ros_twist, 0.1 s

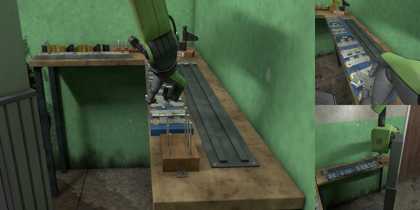R 156 -386 73, -7 36 -93, 99 -9 -11, 21, tips 17 21 107, 17 71 108, 7 44 68, -10 42 59. Base. Camera -503 -923 406, 72 59 -37, 63 -77 0

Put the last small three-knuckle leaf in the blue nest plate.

twist: {linear: {x: 0.000, y: 0.000, z: 0.000}, angular: {x: 0.00, y: 0.00, z: 0.00}}
gripper: {position: 0.018}
thumb: {thumb_x: 0.000, thumb_y: 0.000, thumb_z: 0.000}
index: {index_x: 0.000, index_y: 0.000, index_z: 0.000}
middle: {middle_x: 0.000, middle_y: 0.000, middle_z: 0.000}
ring: {ring_x: 0.000, ring_y: 0.000, ring_z: 0.000}
cmd_vel: {linear: {x: 0.084, y: 0.002}, angular: {z: 0.51}}
